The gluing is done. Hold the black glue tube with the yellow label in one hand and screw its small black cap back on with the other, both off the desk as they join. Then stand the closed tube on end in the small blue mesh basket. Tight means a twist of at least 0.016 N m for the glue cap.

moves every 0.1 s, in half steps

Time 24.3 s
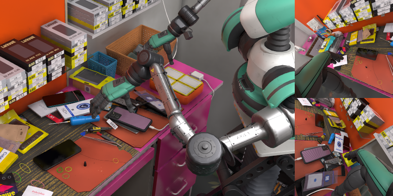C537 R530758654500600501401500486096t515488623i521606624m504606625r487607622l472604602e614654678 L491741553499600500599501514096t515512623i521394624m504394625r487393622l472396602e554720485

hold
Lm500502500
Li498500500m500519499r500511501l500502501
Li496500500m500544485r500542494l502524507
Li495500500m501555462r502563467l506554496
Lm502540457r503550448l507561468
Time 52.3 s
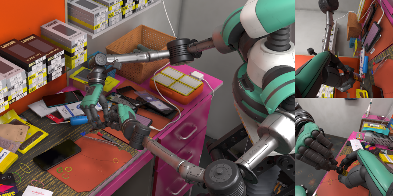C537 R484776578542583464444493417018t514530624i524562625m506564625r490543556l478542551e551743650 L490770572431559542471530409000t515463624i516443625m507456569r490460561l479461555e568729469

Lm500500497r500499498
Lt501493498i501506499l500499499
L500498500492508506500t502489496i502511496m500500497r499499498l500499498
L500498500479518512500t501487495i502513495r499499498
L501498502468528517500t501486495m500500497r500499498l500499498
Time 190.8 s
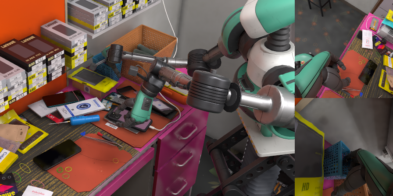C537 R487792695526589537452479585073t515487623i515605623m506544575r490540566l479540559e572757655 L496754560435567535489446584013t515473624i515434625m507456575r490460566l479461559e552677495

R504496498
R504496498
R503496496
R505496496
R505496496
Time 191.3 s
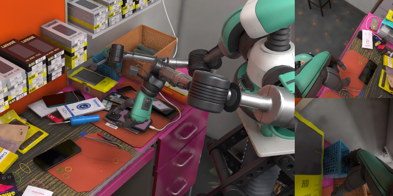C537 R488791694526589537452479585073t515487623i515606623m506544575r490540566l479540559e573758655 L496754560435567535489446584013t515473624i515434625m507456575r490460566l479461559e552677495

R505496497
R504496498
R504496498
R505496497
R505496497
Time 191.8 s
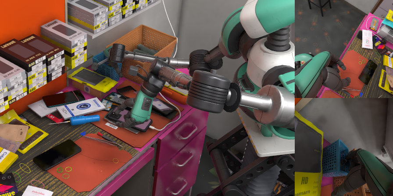C537 R489790693526589537452479585073t515487623i515606623m506544575r490540566l479540559e574758655 L496754560435567535489446584013t515473624i515434625m507456575r490460566l479461559e552677495

R503496496
R503498496
hold
hold
R500498500
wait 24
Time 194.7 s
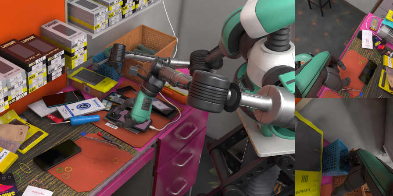C537 R489790693526589537452479585073t515487623i515606623m506544575r490540566l479540559e574758655 L496754560435567535489446584013t515473624i515434625m507456575r490460566l479461559e552677495

hold
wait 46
R502498499
R504498498
R504498498
R504496498
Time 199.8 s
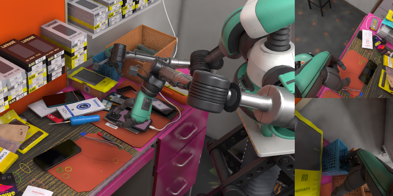C537 R490790693526589537452479585073t515487623i515606623m506544575r490540566l479540559e575759655 L496754560435567535489446584013t515473624i515434625m507456575r490460566l479461559e552677495

R503496496
R505496496
R505498496
R505498497
R504498498
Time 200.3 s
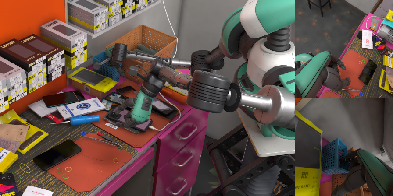C537 R491789692526589537452479585073t515487623i515606623m506544575r490540566l479540559e575759655 L496754560435567535489446584013t515473624i515434625m507456575r490460566l479461559e552677495

R504498498
R503498496
R504498498
R504498498
R502496499
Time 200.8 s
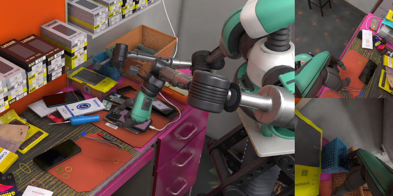C537 R492789691526589537452479585073t515487623i515606623m506544575r490540566l479540559e576759655 L496754560435567535489446584013t515473624i515434625m507456575r490460566l479461559e552677495

hold
hold
hold
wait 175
R499500498
R497498499
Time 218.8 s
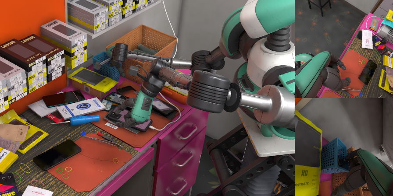C537 R491788691526589537452479585073t515487623i515606623m506544575r490540566l479540559e576759655 L496754560435567535489446584013t515473624i515434625m507456575r490460566l479461559e552677495

R497498499
R497498499
R497500499
R497498499
R497498499
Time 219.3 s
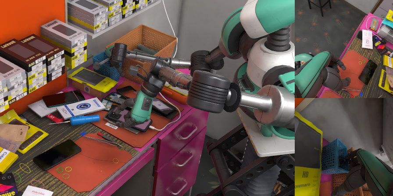C537 R490788691526589537452479585073t515487623i515606623m506544575r490540566l479540559e575759655 L496754560435567535489446584013t515473624i515434625m507456575r490460566l479461559e552677495

R497498499
R498498501
R498498501
hold
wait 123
R498490486
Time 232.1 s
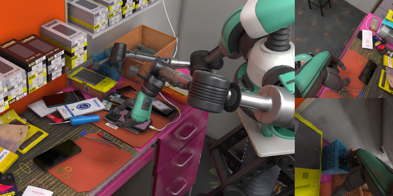C537 R490788691526589537452479585073t515487623i515606623m506544575r490540566l479540559e575759655 L496754560435567535489446584013t515473624i515434625m507456575r490460566l479461559e552677495

R499480470
R521474450499498503500
R551472439500494504500
R576470436500488509500
R589470436501482515500e601520521 L503498501
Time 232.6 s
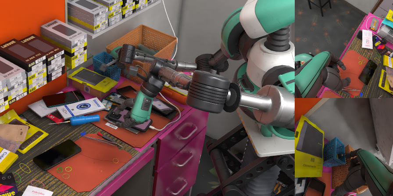C537 R498782678521590538449477583073t515487623i515606623m506544575r490540566l479540559e583762654 L496754560435567535489446584013t515473624i515434625m507456575r490460566l479461559e552677495

R587468441501480517500
R579468447500482513500
R565470456501486511500
R552476465500488509500
R530486479
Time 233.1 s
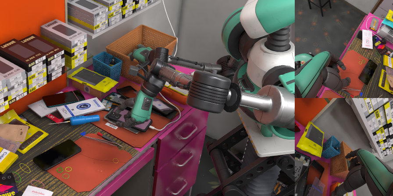C537 R516774665503591540440469574073t515487623i515606623m506544575r490540566l479540559e605764658 L496754560435567535489446584013t515473624i515434625m507456575r490460566l479461559e552677495

R512494492
hold
hold
hold
R500500500
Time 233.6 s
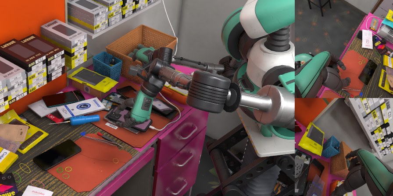C537 R517774664503592540439469573073t515487623i515606623m506544575r490540566l479540559e606764658 L496754560435567535489446584013t515473624i515434625m507456575r490460566l479461559e552677495

hold
hold
hold
hold
hold
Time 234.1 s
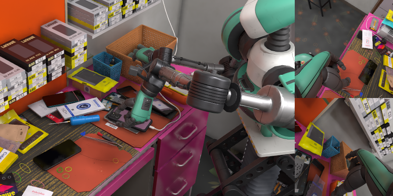C537 R517774664503592540439470573073t515487623i515606623m506544575r490540566l479540559e606764658 L496754560435567535489446584013t515473624i515434625m507456575r490460566l479461559e552677495

hold
hold
hold
hold
hold
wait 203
done
